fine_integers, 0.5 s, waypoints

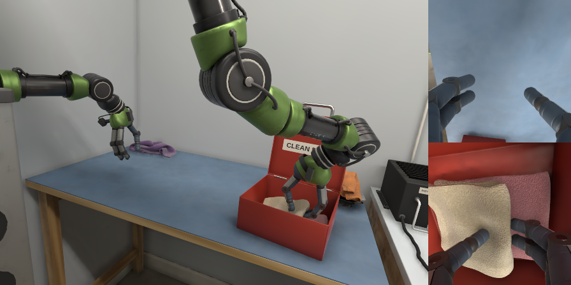R 419 -459 64, 0 11 -99, -13 -98 -11, 26, tips 0 -22 145, 12 21 146, -12 21 146. L 408 106 126, 10 -24 -96, 99 14 7, 64, tips 0 41 146, 12 -40 147, -12 -40 147. Base. Camera -257 -481 397, 89 38 -25, 41 -91 7
41947,-45902,6387,-30227,2035,163,2625,0,-2228,14517,1152,2113,14640,-1152,2100,14631,40848,10645,12629,19110,21776,-1732,6368,0,4110,14568,1152,-3985,14666,-1152,-3951,14660,0,0,0

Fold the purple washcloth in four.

41958,-45908,10877,-31541,2107,-548,2826,0,-2350,14515,1151,2268,14617,-1151,2253,14632,40854,10649,12627,19103,21769,-1743,6402,0,4087,14591,1152,-3990,14659,-1152,-3988,14663,-10,9,2
